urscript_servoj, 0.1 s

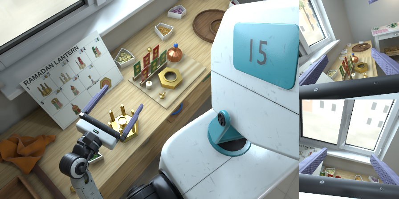R joints 16 56 57 140 -93 84 12, 387 -349 538, 95 29 -10, 30 -95 8, 128. L joints -1 23 21 141 -87 71 -38, 383 124 358, 48 -87 -7, -87 -47 -14, 128. Torso joints 385. Base. Camera 25 252 978, 42 -28 -86, -55 -83 0
servoj([0.2742, 0.9710, 0.9925, 2.4471, -1.6222, 1.4714, 0.2116]) # right
rq_move(0) # right
servoj([-0.0141, 0.4006, 0.3671, 2.4659, -1.5126, 1.2477, -0.6614]) # left
rq_move(0) # left
set_torso([0.385])
set_base([0.000, 0.000, 0.0000])

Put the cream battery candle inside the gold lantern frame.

servoj([0.2750, 0.9702, 0.9964, 2.4488, -1.6206, 1.4735, 0.2125]) # right
servoj([-0.0146, 0.4007, 0.3680, 2.4667, -1.5103, 1.2484, -0.6619]) # left
set_base([0.028, 0.001, 0.0956])
